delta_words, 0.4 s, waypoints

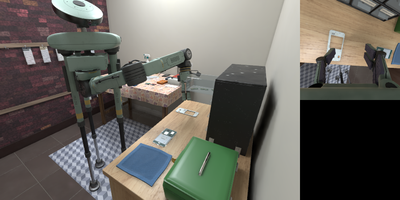R 218 332 808, 9 94 -33, -37 -27 -89, 82. Camera 451, -1 39 92, 100 1 0

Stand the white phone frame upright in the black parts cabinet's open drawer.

R right 41 down 43 away 15 tipaway 19 cw 14 tipleft 3
